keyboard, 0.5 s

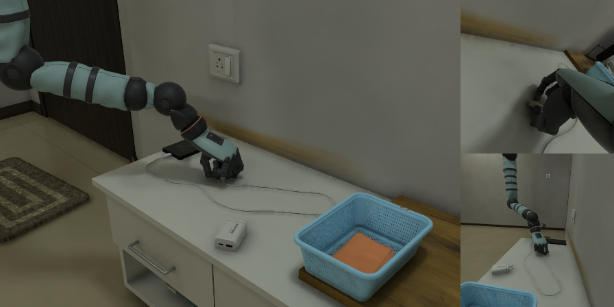R -31 570 1028, 0 100 0, 99 0 -16, 3, tips 15 33 108, 22 57 110, 5 45 62, -12 43 56, -28 40 51. Base. Camera 568, -1 44 90, 100 2 0

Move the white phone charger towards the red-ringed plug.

> z9 thumb 0 -4 0 index 1 6 -1 middle 0 -2 11 ring 0 -2 9 little 0 -2 7
